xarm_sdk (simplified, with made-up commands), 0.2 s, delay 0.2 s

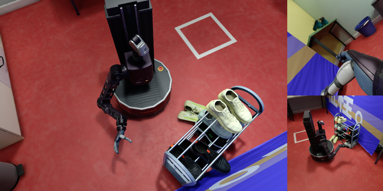R 553 -216 424, 91 41 3, 42 -91 -7, 81, tips 13 -15 101, 18 94 102, 4 94 103, -10 95 100, -24 92 83. Base. Camera 844 -57 1743, -43 3 -90, 21 98 -7
arm.set_servo_cartesian([553.0, -216.4, 423.8, -64.1, -85.6, -91.3])
arm.set_gripper_position(850)
arm.move_thumb(12.7, -14.7, 100.9)
arm.move_index(17.8, 93.8, 101.9)
arm.move_middle(3.6, 94.2, 102.7)
arm.move_ring(-10.5, 95.0, 99.5)
arm.move_little(-24.0, 92.1, 82.6)
base.move(0.0, 0.0, 0.0)

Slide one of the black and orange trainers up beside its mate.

arm.set_servo_cartesian([552.9, -215.7, 424.9, -64.8, -85.5, -90.6])
arm.move_thumb(12.7, -14.9, 101.2)
arm.move_index(17.3, 93.6, 101.8)
arm.move_middle(3.7, 94.3, 102.6)
arm.move_ring(-10.5, 94.5, 99.8)
base.move(-46.2, 60.7, 4.7)
